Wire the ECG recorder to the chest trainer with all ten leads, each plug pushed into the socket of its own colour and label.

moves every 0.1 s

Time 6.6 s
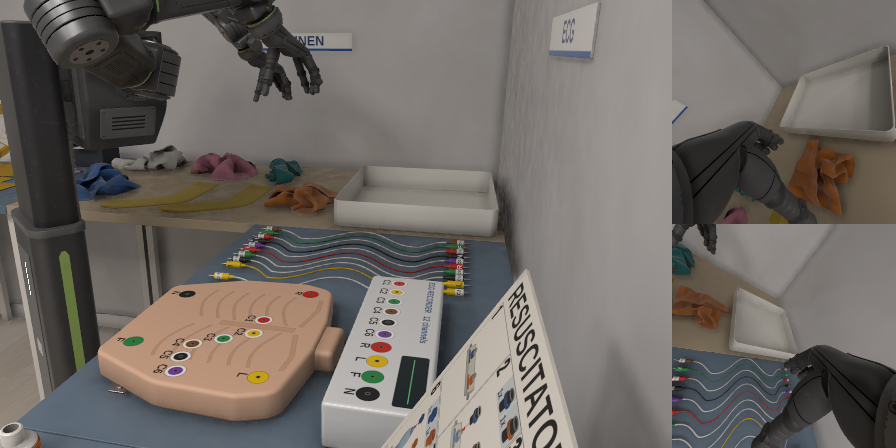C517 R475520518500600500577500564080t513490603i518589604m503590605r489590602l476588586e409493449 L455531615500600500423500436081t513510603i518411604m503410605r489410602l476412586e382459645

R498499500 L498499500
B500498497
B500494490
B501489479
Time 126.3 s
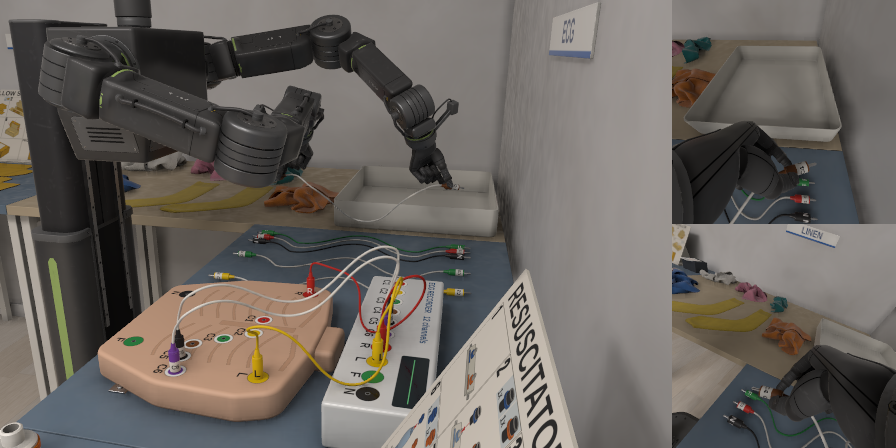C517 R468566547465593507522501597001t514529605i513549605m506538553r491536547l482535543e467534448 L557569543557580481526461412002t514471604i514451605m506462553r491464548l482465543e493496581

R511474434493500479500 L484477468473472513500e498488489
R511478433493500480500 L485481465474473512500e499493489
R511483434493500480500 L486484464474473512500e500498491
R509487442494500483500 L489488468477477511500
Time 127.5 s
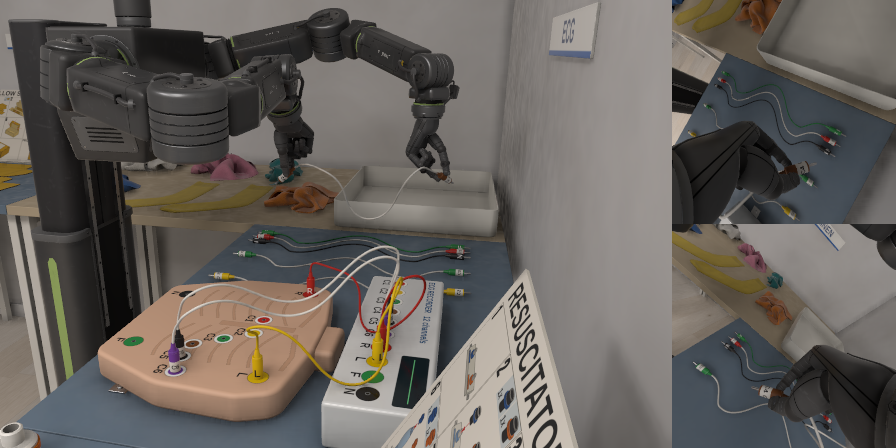C517 R475557513500600496524504597002t514528605i513549606m506538554r492535548l482534544e454521420 L551561525552580469569440460003t514472604i513451606m506463555r491464548l482465544e493494577

hold
R499500501 L499500501
hold
L498500501
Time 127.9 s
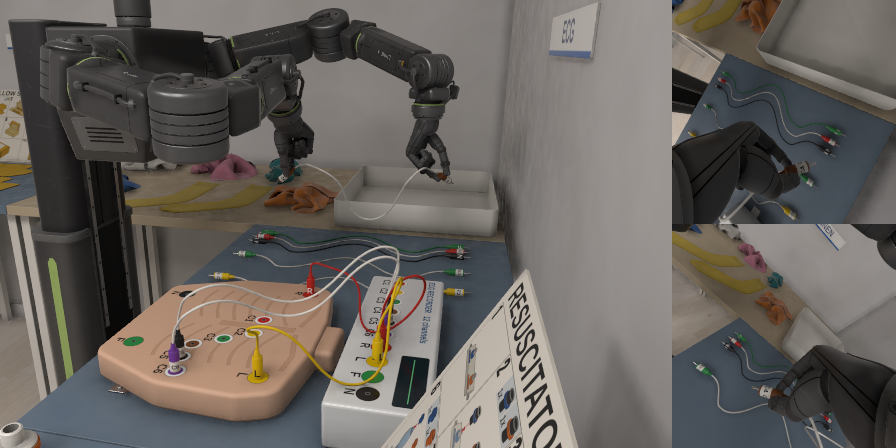C517 R475557513500600496524504597002t514528605i513549606m506538556r492535549l482534545e454521420 L551561525552580469569440460003t514472604i513451605m506463556r492465549l482466545e493494577

R499500501 L498500501
hold
hold
B499499499
B495496489
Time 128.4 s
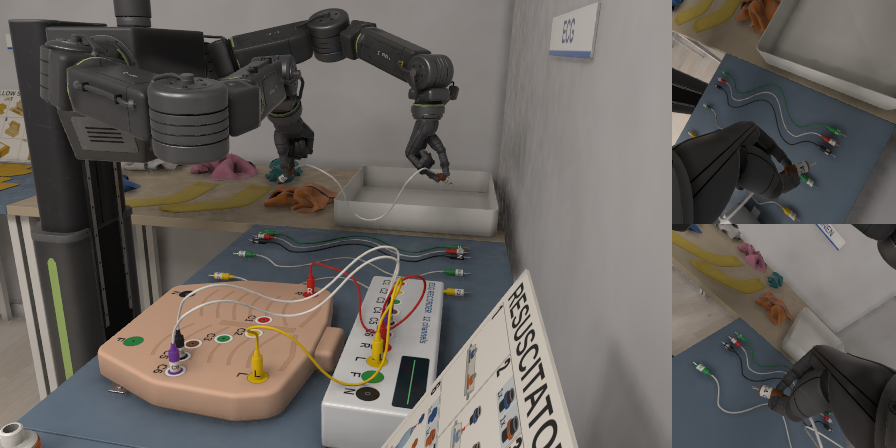C517 R475557513500600496524504597002t514528605i513549606m506538556r492535549l482534545e454522420 L550561525552580469569440460003t514472604i513451605m506463556r492465549l482466545e493494577

B488489473
B479482456
B473478445
B471477440
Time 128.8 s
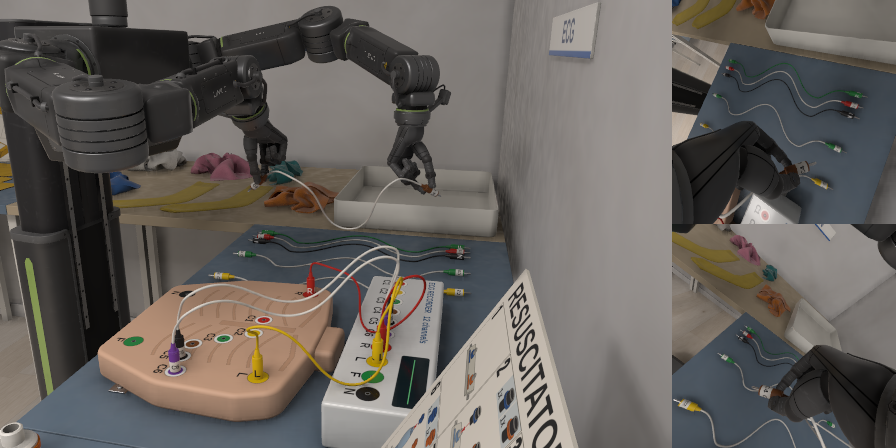C517 R461557495500600496538504593002t514528605i513549606m506538556r492535549l482534545e431521408 L537561496547580462562440450003t514472604i513451605m506463556r492465549l482466545e489493560

L498498501500500500500 B474478444
B479482455
B487489472
L503502503 B495497489
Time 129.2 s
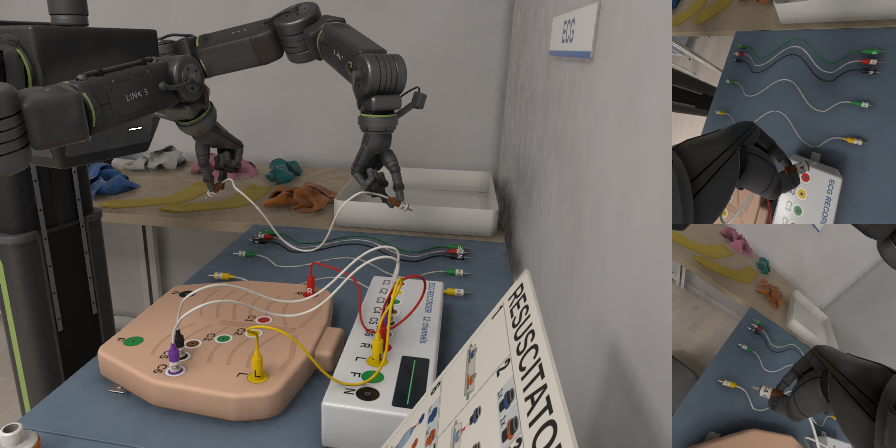C517 R447557482500600496548503588002t514528605i513549606m506538556r492535549l482534545e405522398 L523561474542580457556440443003t514472604i513451605m506463556r492465549l482466545e482494540

hold
hold
hold
hold
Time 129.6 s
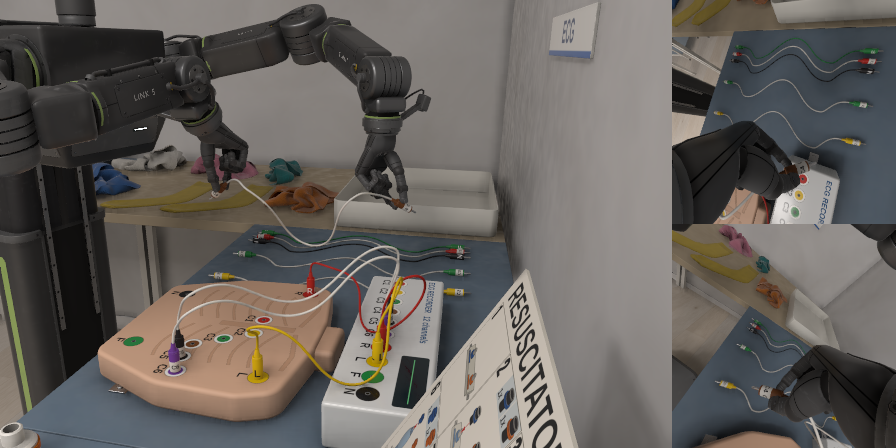C517 R449557483499600496548504588002t514528605i513549606m506538556r492535549l482534545e404522399 L525561475542580457557440443003t514472604i513451605m506463556r492465549l482466545e482494541

hold
hold
hold
hold
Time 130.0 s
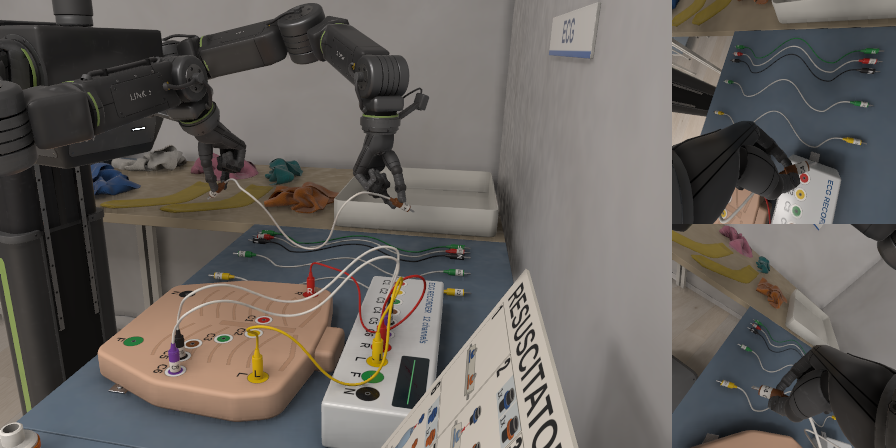C517 R448557483499600496548504588002t514528605i513549606m506538556r492535549l482534545e404522398 L524561475542580457556440443003t514472604i513451605m506463556r492465549l482466545e482494540

hold
hold
hold
R499498493499500498500 L498496496498497502500
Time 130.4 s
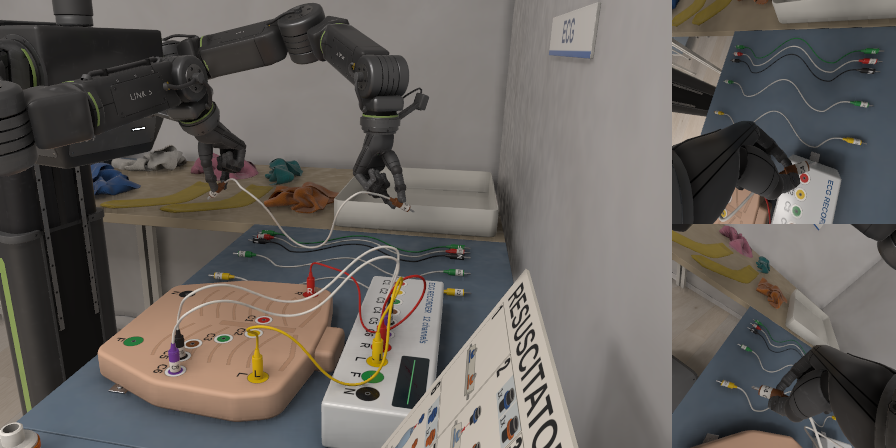C517 R448557483499600496548504588002t514528605i513549606m506538556r492535549l482534545e404522398 L524561475542580457557440443003t514472604i513451605m506463556r492465549l482466545e482494541

R499496482498500495500 L496494491495493504500
R498496464495500490500 L492493481489486509500
R495497449492500486500 L487494472484480513500
R494500438489500483500 L485495464480475517500
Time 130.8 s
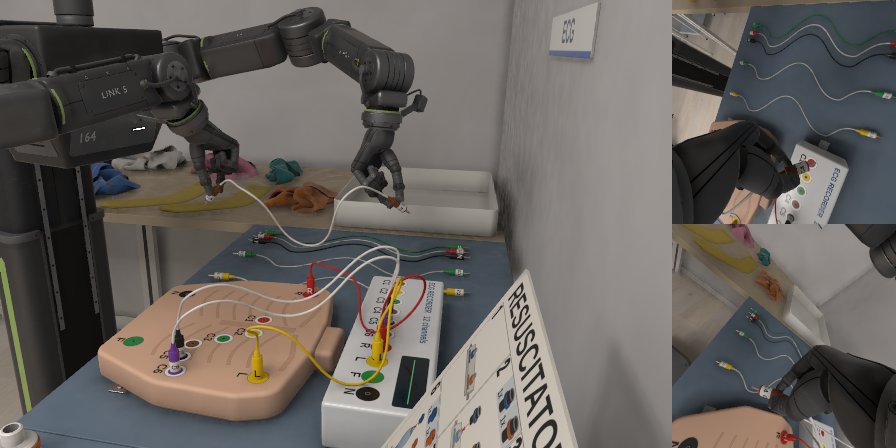C517 R449556471511599491548503587002t514528605i513549606m506538556r492535549l482534545e396521393 L522559468541579454570440461003t514472604i513451605m506463556r492465549l482466545e482495539

R494504433488501481500t499508498i501491497 L485498461477473518500t500493498i500506498
R494508432488501481500t500509498i502490497l500501499 L487500460476471519500t500492498i501507498m500500499
R495511433487501481500t500511497i502489496m500500499r500500499 L489503461475471520500t500491497i501508497r500499499l500499499
R495515436487501480500t501512497i502488496m500500498r500501498 L492506462475471520500t501490497i502510497m500500498r500499498
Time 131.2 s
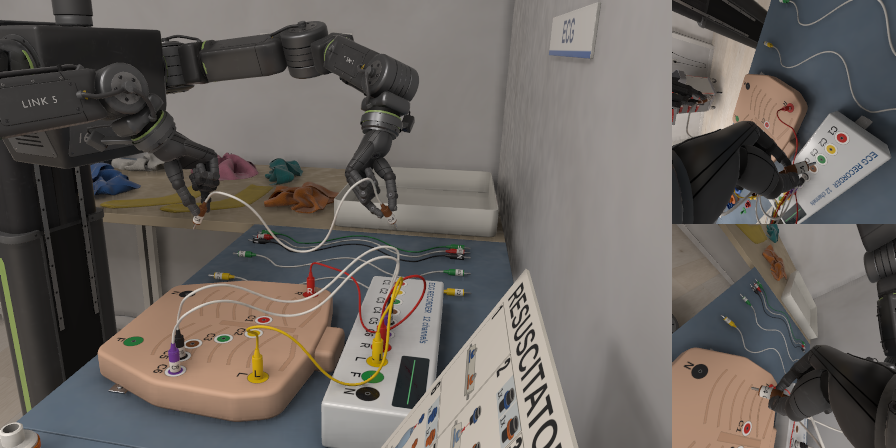C517 R448559448532592478550503587002t514529605i514549606m506538555r492535549l482535544e373520386 L518560455541574447588452501002t514471604i513451605m506463555r492465549l482466544e483501538

R496519439487501480500t501511497i501489497l500500499 L494509463475471520500t501489496i502511496
R497525443487501480500t501509497i501491497 L497513465475470520500i502512496m500499498l500500499
R498530447487501480500t500507498i501493498 L500518467475470519500
R500536455487501481500i501492497m500500501r500499501l500500501 L503524471476471519500
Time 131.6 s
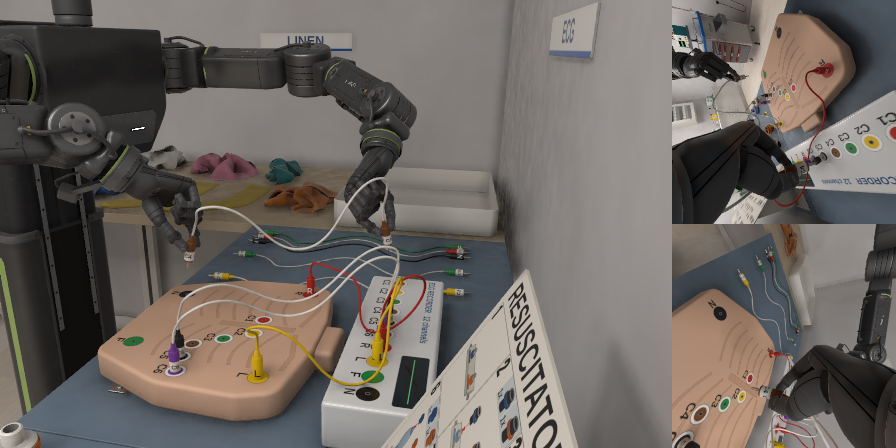C517 R449566429551579466552503585002t514528605i513549606m506538554r492536548l482534543e354521386 L517564443544568442589477540002t514471604i513451605m506462553r492464548l482465543e483511539

R500541463488501483500t501509497i502491497 L505530476478474517500
R500544475491500487500t501510497i502490496 L505535484483480513500
R499543486494500492500t501512496i502489496m500500499r500501499l501500499 L503537491489487508500
R499535495t501513496i502488495 L502532497494493504500
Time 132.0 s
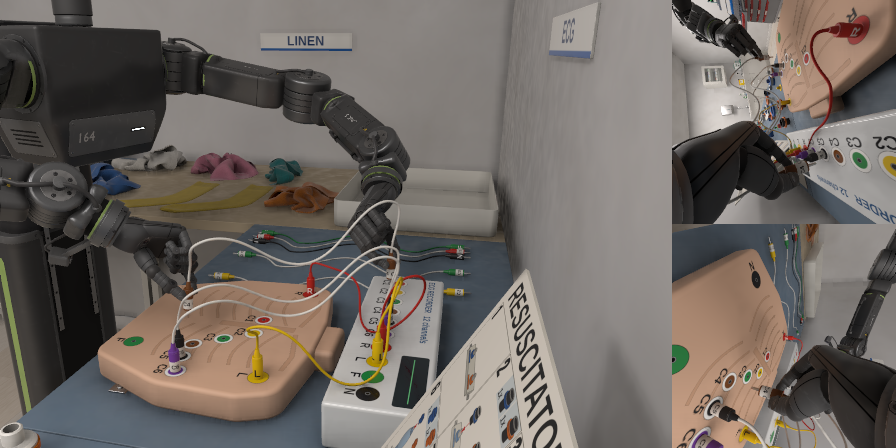C517 R449580420561568459553503585002t514529605i514549606m506538554r492536548l482534544e348524387 L519575437547564440580498560002t514471604i513451605m506462553r492464548l482465543e482524538

R499525499498500498500t501509497i501492497 L500524500t501491498i502509497
R499514501t500507498i500493498 L500514501t500495499i501506498
Rm500500501r500499501l500500501 L499506501t500496499i500505498m500501501r500500501l500500501
Ri501493498m500500502r500499502 Lm500501502
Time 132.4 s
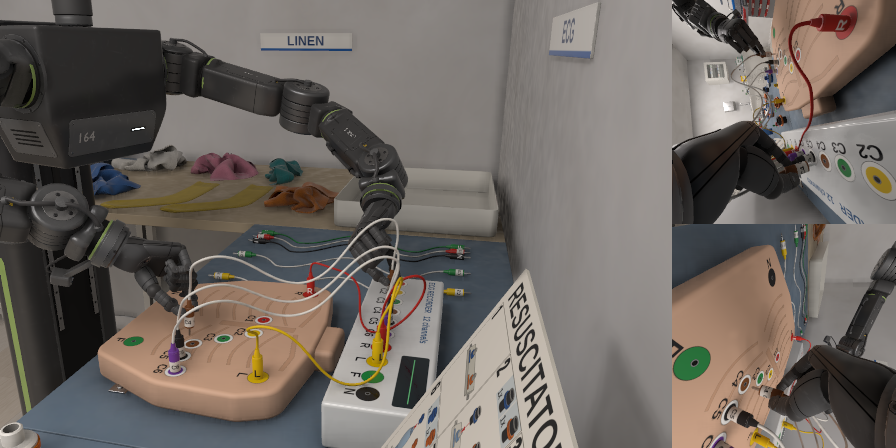C517 R449585420562567459553504585002t514529605i513550606m506538554r492536548l482534544e348528388 L519580437548564439579500562003t514472604i513451605m506462553r492464548l482465544e481529537

Rl500500502 Lr500501502
R499500501 Lm500500502l501500501
hold
L499499502
hold
R500500501501500499500 L499500502
